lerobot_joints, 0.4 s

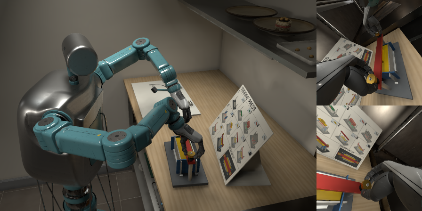R joints 108 28 -94 101 62 -88 89, 564 -111 158, 0 0 -100, 96 -26 0, 24, tips 14 26 124, 24 66 125, 6 65 125. L joints 123 46 -112 113 86 -48 30, 507 134 156, 0 1 -100, -77 64 1, 24, tips 16 -27 124, 24 -67 125, 6 -65 125. Torso joints 287. Base. Camera 545 -1025 893, -11 86 -50, 99 12 0
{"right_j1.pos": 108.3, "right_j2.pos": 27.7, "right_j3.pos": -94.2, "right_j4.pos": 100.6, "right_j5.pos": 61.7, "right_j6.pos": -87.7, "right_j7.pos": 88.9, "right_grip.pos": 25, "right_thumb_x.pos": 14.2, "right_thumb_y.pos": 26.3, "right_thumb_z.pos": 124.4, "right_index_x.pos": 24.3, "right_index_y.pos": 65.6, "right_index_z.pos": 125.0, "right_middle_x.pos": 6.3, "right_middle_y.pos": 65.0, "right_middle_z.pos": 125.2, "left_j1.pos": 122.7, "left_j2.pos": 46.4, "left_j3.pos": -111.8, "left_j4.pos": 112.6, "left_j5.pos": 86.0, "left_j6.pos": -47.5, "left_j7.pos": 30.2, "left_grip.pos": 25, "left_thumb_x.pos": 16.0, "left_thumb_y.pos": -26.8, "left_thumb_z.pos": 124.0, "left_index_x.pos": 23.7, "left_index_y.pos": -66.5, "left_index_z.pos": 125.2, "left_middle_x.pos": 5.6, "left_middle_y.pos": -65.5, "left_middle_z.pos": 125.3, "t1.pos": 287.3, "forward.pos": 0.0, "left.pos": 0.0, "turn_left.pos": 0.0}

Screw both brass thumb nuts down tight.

{"right_j1.pos": 111.0, "right_j2.pos": 12.4, "right_j3.pos": -99.7, "right_j4.pos": 82.0, "right_j5.pos": 72.5, "right_j6.pos": -106.1, "right_j7.pos": 121.6, "right_grip.pos": 10, "right_thumb_x.pos": 16.0, "right_thumb_y.pos": 41.9, "right_thumb_z.pos": 120.4, "right_index_x.pos": 23.0, "right_index_y.pos": 58.7, "right_index_z.pos": 123.2, "right_middle_x.pos": 6.2, "right_middle_y.pos": 58.8, "right_middle_z.pos": 123.1, "left_j1.pos": 105.8, "left_j2.pos": 44.4, "left_j3.pos": -92.5, "left_j4.pos": 94.2, "left_j5.pos": 115.7, "left_j6.pos": -61.8, "left_j7.pos": -35.6, "left_grip.pos": 10, "left_thumb_x.pos": 15.1, "left_thumb_y.pos": -38.6, "left_thumb_z.pos": 121.0, "left_index_x.pos": 22.9, "left_index_y.pos": -61.0, "left_index_z.pos": 123.6, "left_middle_x.pos": 5.6, "left_middle_y.pos": -56.9, "left_middle_z.pos": 122.2, "t1.pos": 288.9, "forward.pos": 0.0, "left.pos": 0.0, "turn_left.pos": 0.0}
